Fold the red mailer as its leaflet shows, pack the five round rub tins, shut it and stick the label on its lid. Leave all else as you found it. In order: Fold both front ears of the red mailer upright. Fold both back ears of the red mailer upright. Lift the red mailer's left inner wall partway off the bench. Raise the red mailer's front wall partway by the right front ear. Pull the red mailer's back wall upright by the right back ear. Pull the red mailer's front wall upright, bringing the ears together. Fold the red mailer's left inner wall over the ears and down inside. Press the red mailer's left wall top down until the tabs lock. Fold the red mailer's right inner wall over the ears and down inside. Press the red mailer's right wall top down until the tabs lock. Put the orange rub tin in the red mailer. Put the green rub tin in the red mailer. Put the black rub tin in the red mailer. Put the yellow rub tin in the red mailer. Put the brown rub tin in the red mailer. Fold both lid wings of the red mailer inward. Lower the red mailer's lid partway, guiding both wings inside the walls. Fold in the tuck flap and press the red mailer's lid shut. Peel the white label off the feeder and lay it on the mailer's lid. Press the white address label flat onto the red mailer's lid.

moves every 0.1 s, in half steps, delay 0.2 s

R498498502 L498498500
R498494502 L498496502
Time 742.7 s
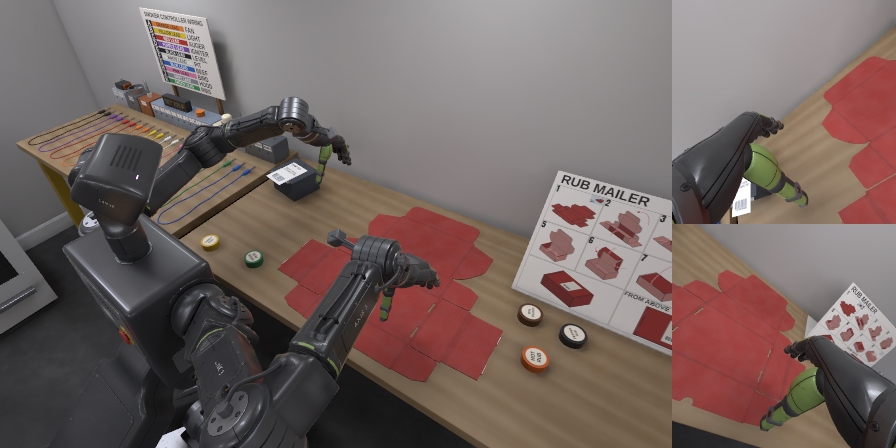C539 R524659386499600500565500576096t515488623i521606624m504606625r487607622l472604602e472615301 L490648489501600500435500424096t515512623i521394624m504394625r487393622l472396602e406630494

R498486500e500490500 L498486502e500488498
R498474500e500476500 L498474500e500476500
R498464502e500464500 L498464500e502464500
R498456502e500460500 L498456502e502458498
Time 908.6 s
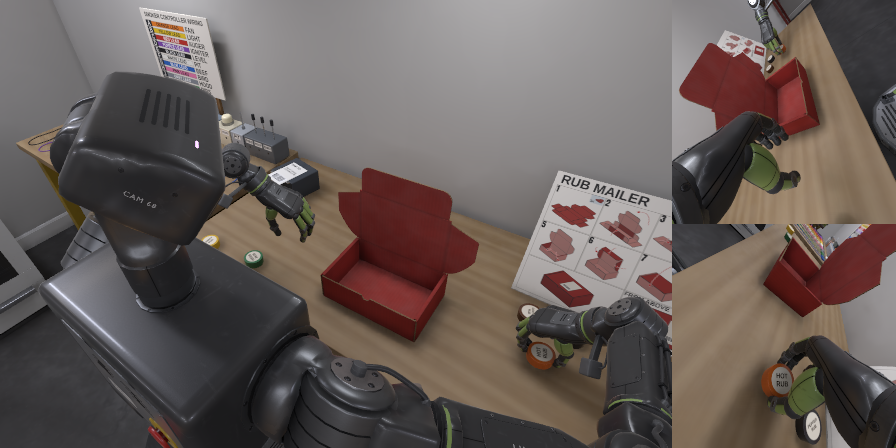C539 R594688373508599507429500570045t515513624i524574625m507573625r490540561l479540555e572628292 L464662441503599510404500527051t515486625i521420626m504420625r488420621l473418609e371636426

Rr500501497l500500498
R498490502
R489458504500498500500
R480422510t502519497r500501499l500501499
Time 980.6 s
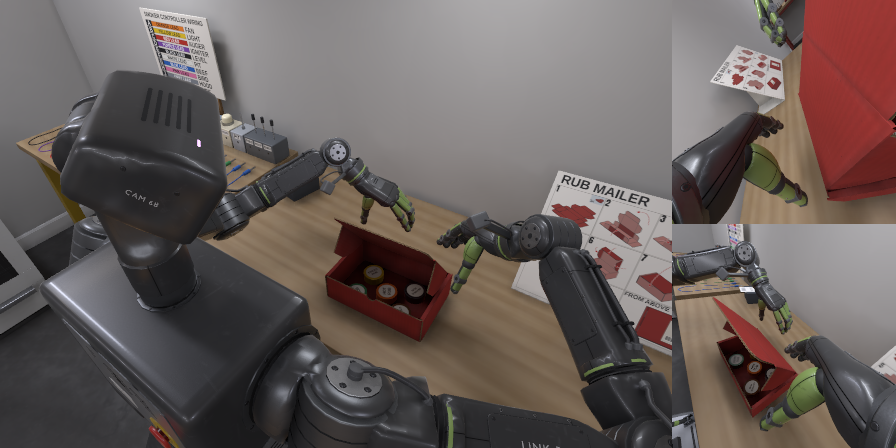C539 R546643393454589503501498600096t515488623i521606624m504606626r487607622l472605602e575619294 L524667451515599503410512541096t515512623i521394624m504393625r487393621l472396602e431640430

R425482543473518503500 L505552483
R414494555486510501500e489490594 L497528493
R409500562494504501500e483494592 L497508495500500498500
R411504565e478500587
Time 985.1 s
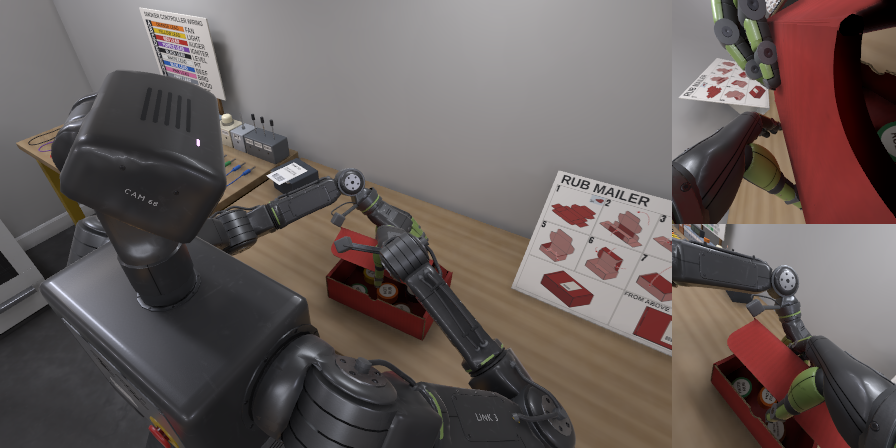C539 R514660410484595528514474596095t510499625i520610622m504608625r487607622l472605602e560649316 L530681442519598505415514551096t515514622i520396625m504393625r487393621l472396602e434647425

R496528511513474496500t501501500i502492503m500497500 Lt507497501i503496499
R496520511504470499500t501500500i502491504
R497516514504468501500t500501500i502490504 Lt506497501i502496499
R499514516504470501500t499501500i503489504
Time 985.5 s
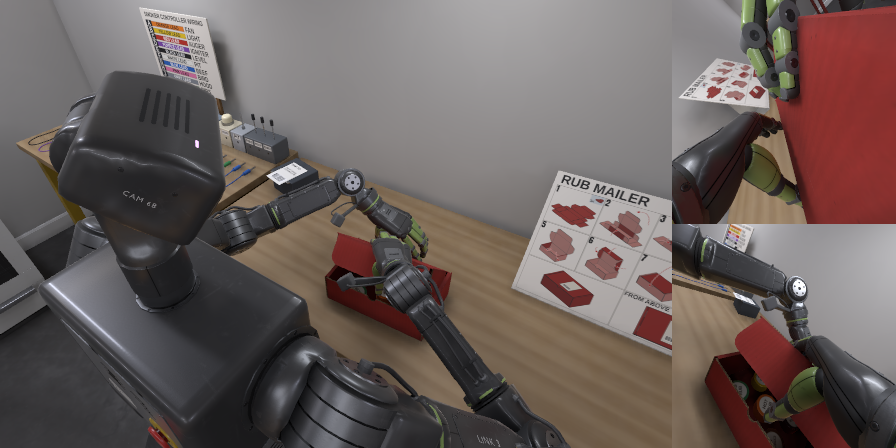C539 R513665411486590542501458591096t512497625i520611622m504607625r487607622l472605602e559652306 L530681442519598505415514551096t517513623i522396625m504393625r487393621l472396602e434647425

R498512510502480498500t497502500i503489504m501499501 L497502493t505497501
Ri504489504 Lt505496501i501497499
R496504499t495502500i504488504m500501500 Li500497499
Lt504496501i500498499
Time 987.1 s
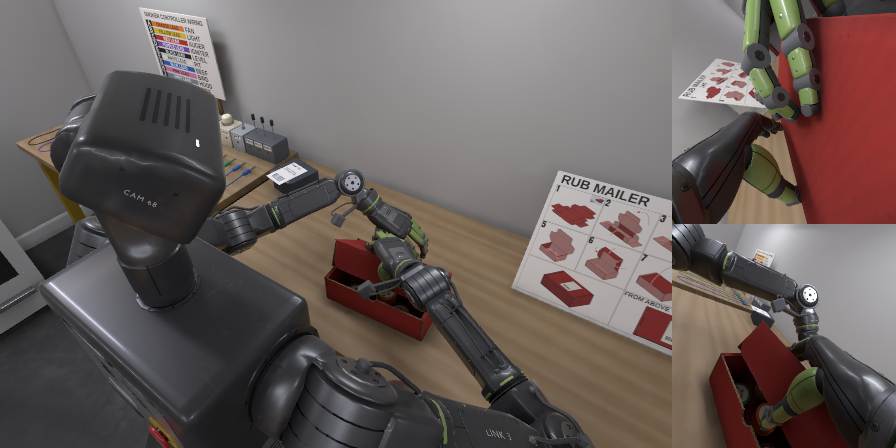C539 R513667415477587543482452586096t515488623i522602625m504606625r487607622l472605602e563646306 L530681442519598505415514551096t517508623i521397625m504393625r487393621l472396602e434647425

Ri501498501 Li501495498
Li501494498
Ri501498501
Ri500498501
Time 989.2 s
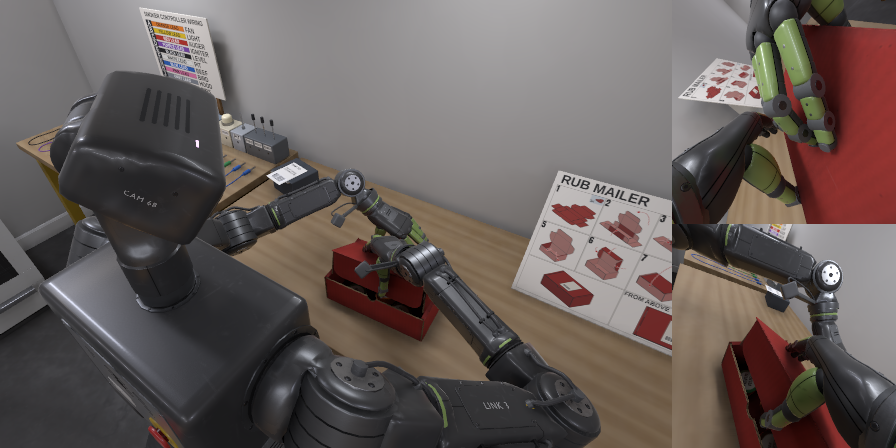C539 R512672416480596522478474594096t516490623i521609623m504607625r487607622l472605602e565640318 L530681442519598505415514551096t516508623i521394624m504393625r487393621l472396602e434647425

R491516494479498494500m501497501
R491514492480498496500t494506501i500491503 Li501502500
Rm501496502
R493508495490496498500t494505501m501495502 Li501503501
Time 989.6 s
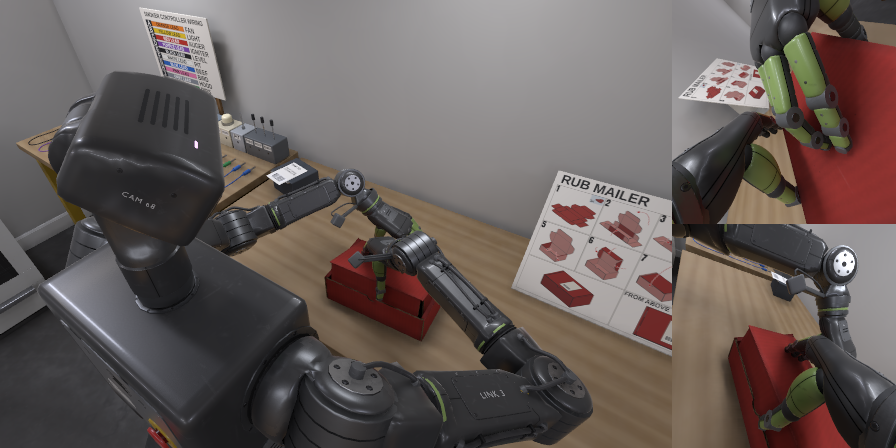C539 R511674415484598509478488597096t517488622i521607624m503609624r487607622l472605602e564639322 L530681442519598505415514551096t516508623i521394624m504393625r487393621l472396602e434647425

Rt494504500m501494502 Li501503501
Li501505502
Rm502493502 Li501506502
R494504497m503492502 Li500506502
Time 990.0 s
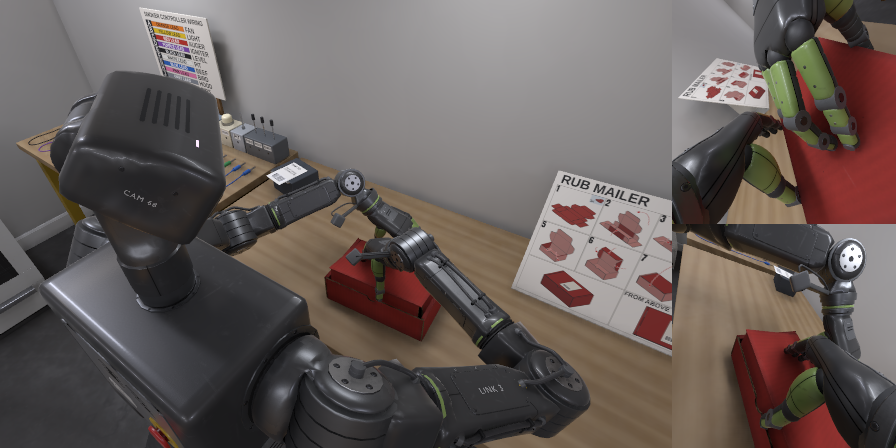C539 R511674414485599505478492597096t516490623i521604625m503610625r487607622l472605602e564638324 L530681442519598505415514551096t516508623i521396624m504393625r487393621l472396602e434647425

R495482495i500495502m503491502
R498458489
R512450470499500496500i500499500m501496500
R524458446503506493500t500500501i500505499m499503499 Li501501500
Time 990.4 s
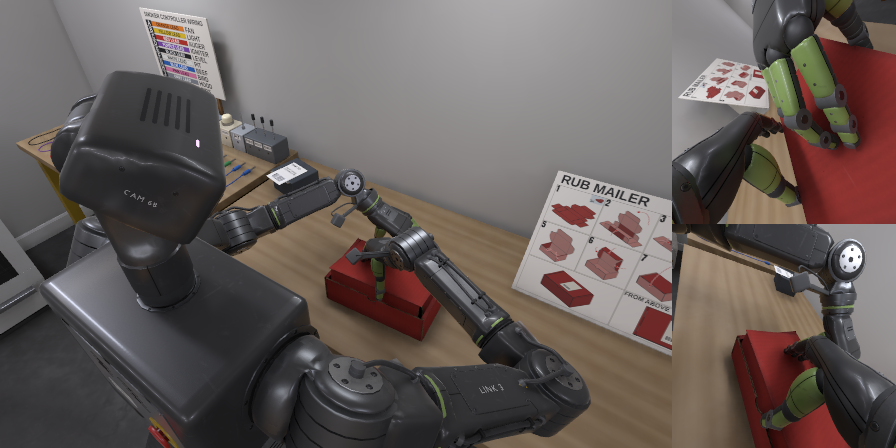C539 R511673414485599504478493597096t514491623i521602625m505605626r487607622l472605602e564637324 L530681442519598505415514551096t516508623i521402626m504393625r487393621l472396602e434647425

R528476436506506491500t504497501i500508498m498505499 Li501499500
R522494439505506493500t504496500 Li501498499
R508514457t503496499 Lt500501501i500495499
R497530475 Lt499501501i500494498
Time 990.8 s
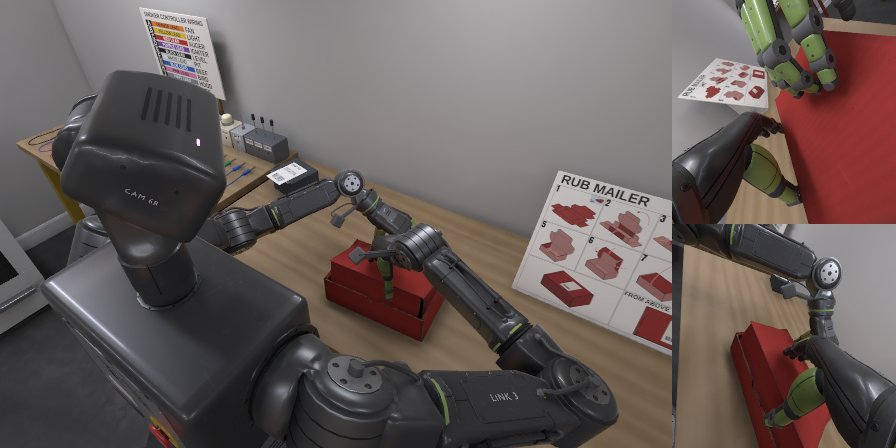C539 R515665404490599506480492598096t512491624i521603625m505604626r487607622l472605602e569633316 L530681442519598505415514551095t518508623i521403627m504393625r487393621l472396602e434648425

R491536484 Lt499500501i500494498
R488538486 Lt499498500
R488536486 Lt499502500
R490534488i500502500m501500500 Lt499504499
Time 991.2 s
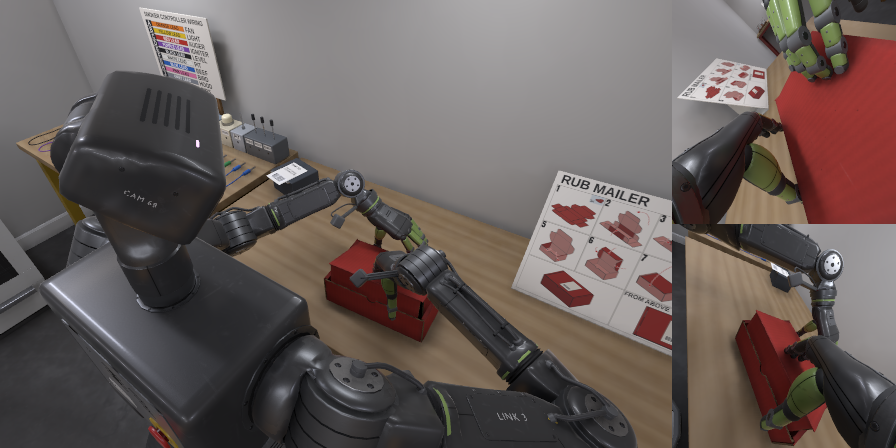C539 R516670398491599508482490598096t515488623i521605625m504606626r487607622l472605602e569635308 L530682441519598505415514551096t517509624i521399626m504393625r487393621l472396602e434648424

R494528491e497506495
R495526493m501498500
R496516497m501497500
Rm501496501
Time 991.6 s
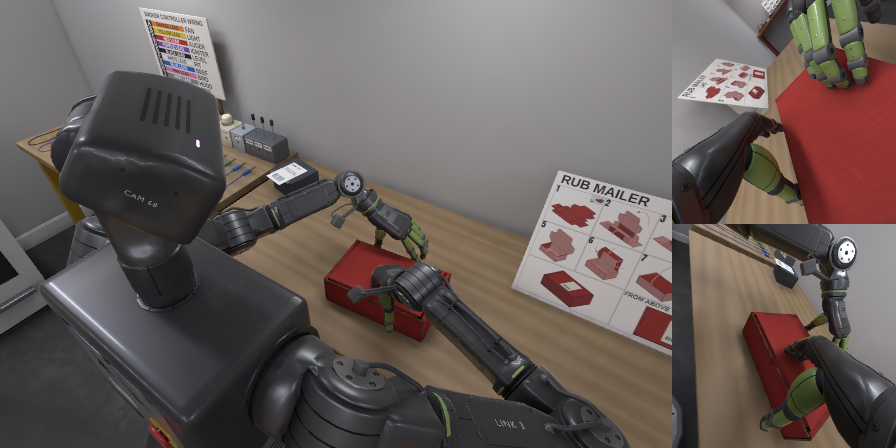C539 R515677395491599508482491598096t515488623i521606624m504609625r487607622l472605602e568638306 L530681441519598505415514551096t516511623i521399626m504393625r487393621l472396602e434648424

hold
Rm501495501
Rm501495501
R496500499t500507502i500495502m501492501r500496500l500498501 L498494500t500494502i500500499m500504500r500504500l500502501
R500470500498498500500t500519502i500482502m500485501r500488500l500491505 L501462506500498500500t500482502i500509500m500512500r500512500l500509505
R508434501498494498500i500484501 L501418514500496500500t500484501m500512500r500512500l500508504
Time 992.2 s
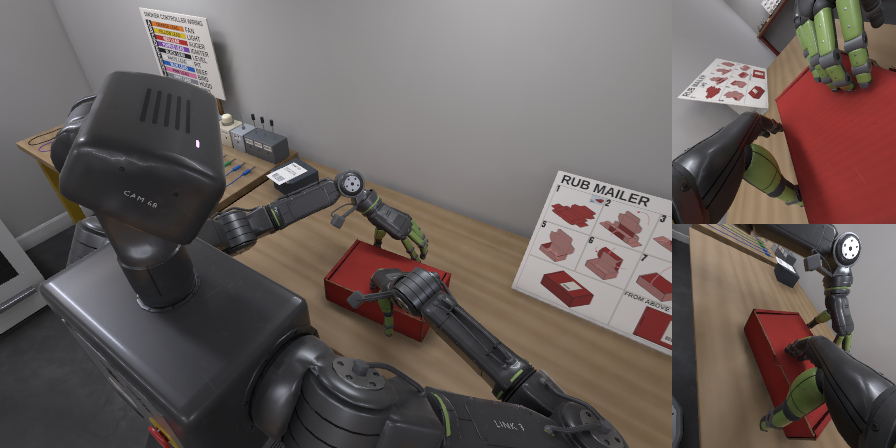C539 R515679395491599509482490598096t515487623i521606624m504608624r487607622l472605602e568638305 L530681441519598505415514551096t515512623i521399626m504393625r487393621l472396602e434648424

R526428511499486496500t500512500i500490499m500488500r500489500l500493503 L486398520498490498500t500489500i500507499m500512500r500512500l500507503
R545448521499476496500t500510500i500491500m500488500r500489500l501490503 L466404518496480497500t499491499i500507499m500512500r500512500l501511503
R558468525501470496500t500512500i500488500m500488500r500489500l500488502 L435430510494468497500t500487500i500510500m500512500r500512500l500513502e429498523
R562480526501468494500t500512500i500488500m500488500r500489500l500489500 L408454503493458495500t500487500i500510500m500512500r500512500l500510500
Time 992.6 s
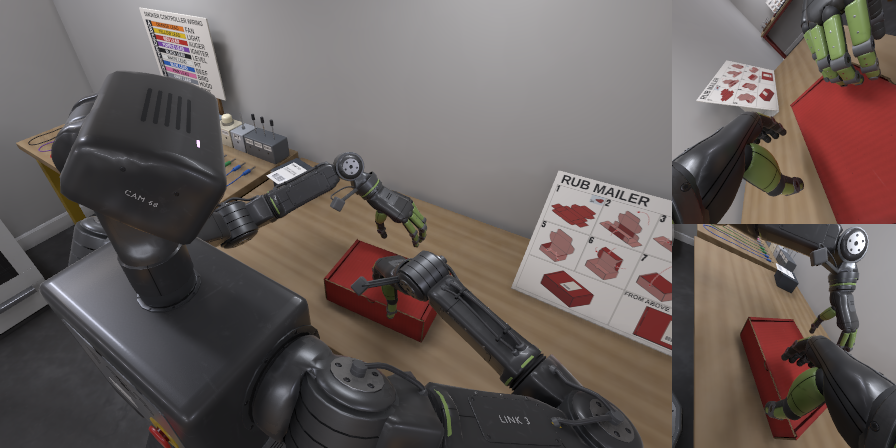C539 R518669396493599507477491597070t515506625i521589625m504592625r487594622l472595607e570633307 L530668444520598505413515548072t515495625i521409626m504407625r487407621l472406608e434643428

R560484525501468494500t500510500i500488500m500488500r500488500l499492499 L392472498489454494500t500489500i500511500m500512500r500512500l499506499
R560486525501468494500t500509500i500488500m500488500r500488500l500491499 L389478498489452494500t500491500i500512500m500512500r500512500l500508499
R560488525501468494500t500509500i500488500m500488500r500487500l500488500 L392478498489452494500t500492500i500513500m500511500r500510500l500510500
R562490526501466492500t500510500i500492500m500488500r500487500l500488500 L392478498489452494500t500495499i500504499m500502499r500505500l500507500
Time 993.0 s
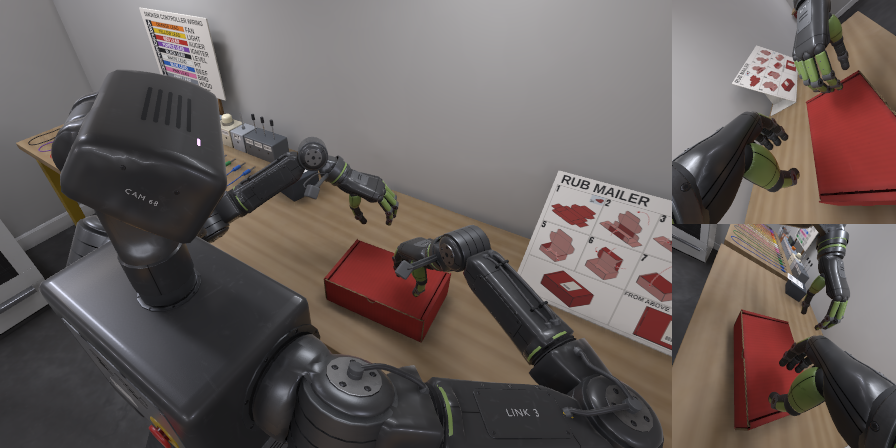C539 R530665401494600506457492590044t515518625i521576625m504578625r487581622l473580609e573626308 L515657446521597507405519524047t515482625i521420626m504421625r487421622l473421610e413645431

R563490524501468492500t500507500i500494500m500494500r500494499l500490500 L393480496491452494500t500499500i500504500m500503500r500502500l500502500
R561488523501470494500i500496500m500495500r500494499l500495500 L397480497491454494500t500496499i500505499m500502500r500501500l500502500
R540492516501478496500t500502499i500498499m500499499l500497500 L429486497493470497500t500500501i500502500m500502500
Rt500507498i500496499m500497499r500497500 L472494499496488499500t500495499i500503499m500501499l500501500
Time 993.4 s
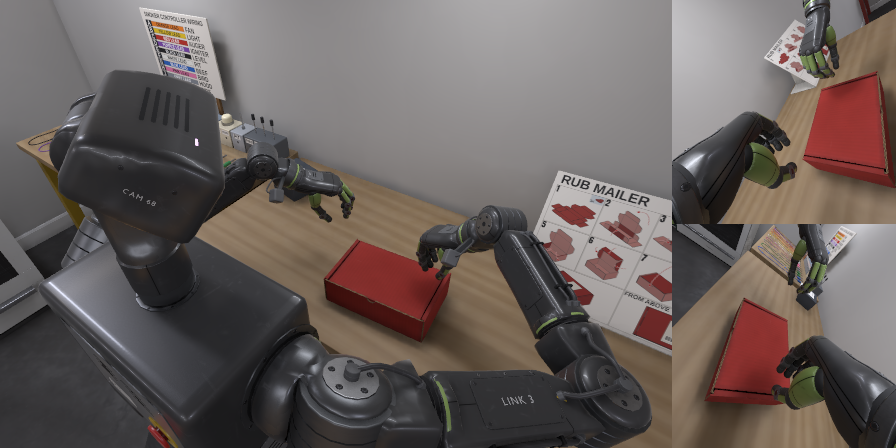C539 R545662408498600506434494575017t515531625i521562626m504562626r487564622l472565609e572624314 L489652446524597508405525483027t515473624i521432625m504431625r487432622l472430609e388647427

Rt500502500i500499500m500499500 Lt500501500i500499500m500501500
Rt500505499i500497500m500498500 Lt500501500
Rt500498501i500501501m500500501
hold
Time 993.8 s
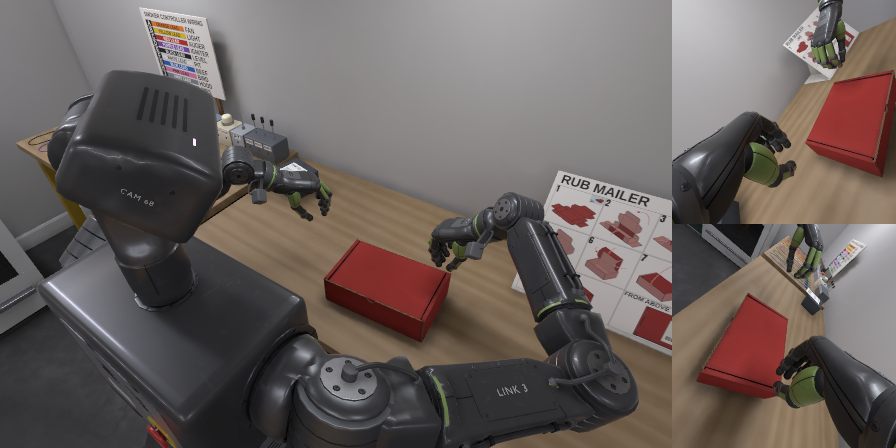C539 R550661410498600506427495568008t515536624i521558625m504560625r487560621l472562609e571624318 L480650446525596509409527469021t515470624i521436625m504434625r487433622l472431609e379646424

Ri500502500m500501500
R499498496t500499500
hold
hold
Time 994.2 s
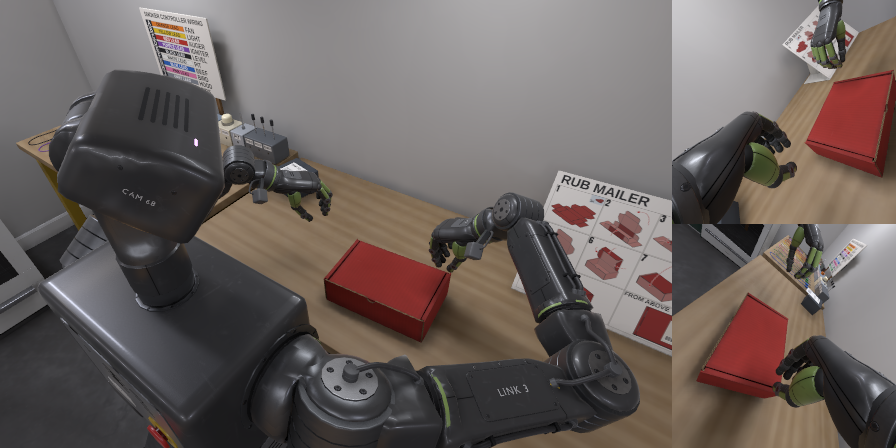C539 R550661410499600506427495569010t515534625i521559625m504560625r487560621l472562609e571624318 L480650446525596508409526469023t515472624i521434625m504434625r487433622l472431609e380646424

hold
L470502531505496497500
L439508566508492491500e438488474
L426510580510490490500
L426510580510490490500
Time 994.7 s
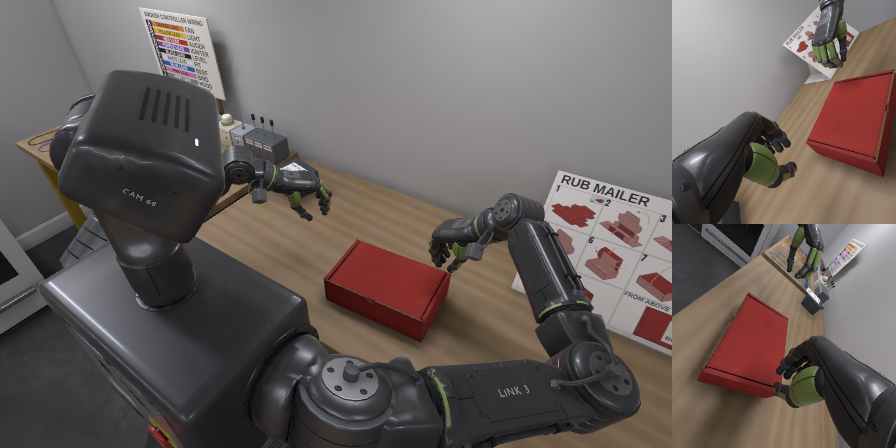C539 R550662410499600506427495569011t515534624i521560625m504560625r487560621l472562609e571624318 L478651448526596510409527469023t515472624i521434625m504434625r487433622l472431609e377645423

L428508580510490492500
L430510581510490492500
L430510579512490490500
L430510579512490492500e475498479
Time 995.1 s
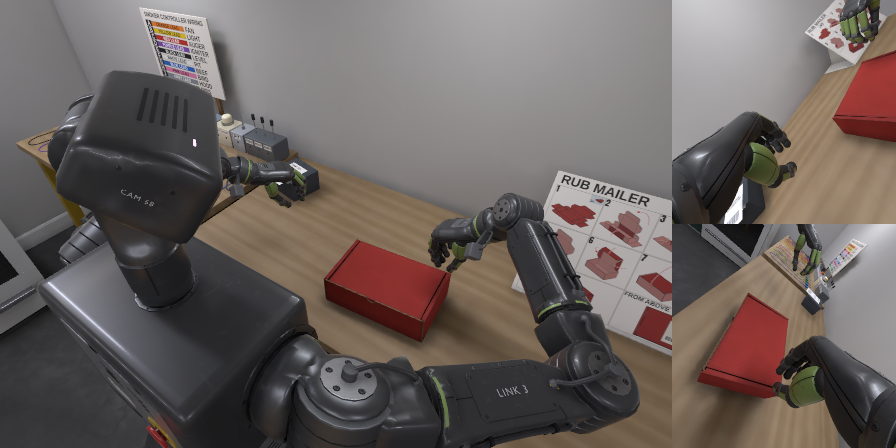C539 R550661410499600506427495569011t515534624i521560625m504560625r487560621l472562609e571624318 L463653466532593518414536464023t515472624i521434625m504434625r487433622l472431609e363641417

L430510579510488492500
L430510579510488492500
L431508577510490492500
L431508577512490492500
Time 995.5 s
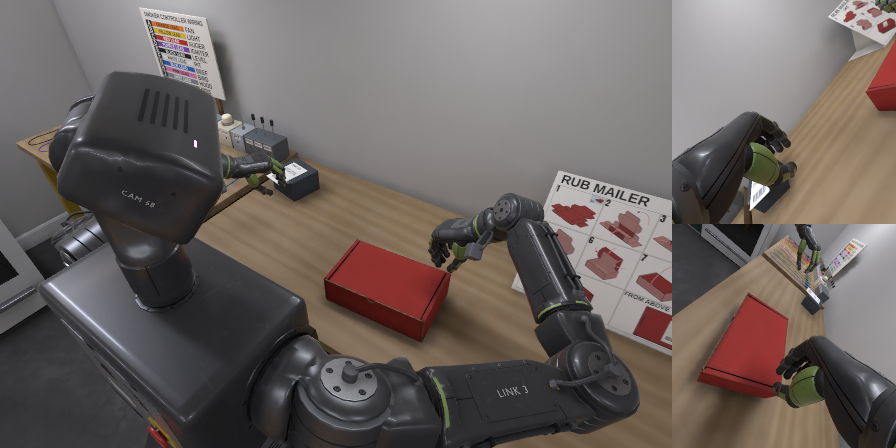C539 R550661410499600506427495569011t515534624i521560625m504560625r487560621l472562609e571624318 L450655482536590527419544462023t515472624i521434625m504434625r487433622l472431609e357640412

L430510579512490490500
L435512577512488490500
L450524572515482484500
L466538563520476477500
